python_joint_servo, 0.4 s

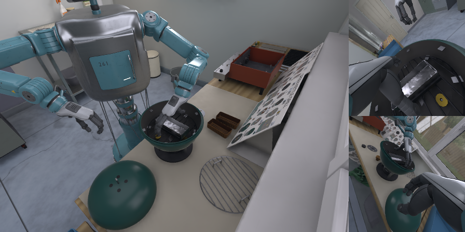R joints 105 54 -108 113 88 -35 3, 479 -139 1003, 6 8 -99, 54 84 10, 33, tips 15 23 124, 23 71 125, 7 71 125. L joints 57 40 -47 94 76 -70 -24, 526 163 951, 1 -1 -100, -46 89 -1, 96, tips 15 36 106, 21 -130 107, 4 -130 108. Torso joints 326. Base. Camera 1033 8 1492, -69 23 -68, 37 93 -5
right.servo_j([1.834, 0.941, -1.892, 1.979, 1.542, -0.608, 0.045])
right.gripper.move(0.033)
right.move_thumb(0.015, 0.023, 0.124)
right.move_index(0.023, 0.071, 0.125)
right.move_middle(0.007, 0.071, 0.125)
left.servo_j([1.000, 0.694, -0.827, 1.641, 1.323, -1.228, -0.416])
left.gripper.move(0.096)
left.move_thumb(0.015, 0.036, 0.106)
left.move_index(0.021, -0.130, 0.107)
left.move_middle(0.004, -0.130, 0.108)
torso.move(0.326)
base.move(0.000, 0.000, 0.000)

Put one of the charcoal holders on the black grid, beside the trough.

right.servo_j([1.835, 0.940, -1.892, 1.980, 1.541, -0.609, 0.047])
left.servo_j([1.033, 0.735, -0.794, 1.683, 1.332, -1.268, -0.339])
left.move_thumb(0.015, 0.031, 0.111)
left.move_index(0.021, -0.124, 0.112)
left.move_middle(0.004, -0.125, 0.113)
